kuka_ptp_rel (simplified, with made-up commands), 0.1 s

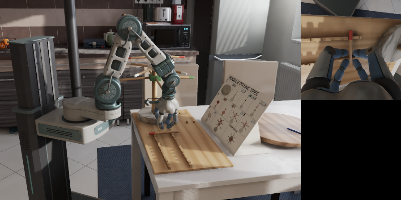R joints 6 -35 13 135 -18 32 -38, 403 195 832, -14 22 -97, 23 96 18, 26, tips 0 -24 157, 22 0 156, 0 21 156, -20 0 156. Torso joints 539. Base. Camera 816 -1086 1439, -34 88 -34, 93 36 1

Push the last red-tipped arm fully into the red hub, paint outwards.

PTP_REL {A1 -0.37, A2 -0.08, A3 2.12, A4 0.24, A5 0.37, A6 -2.39, A7 -0.36}
GRIP(27.6)
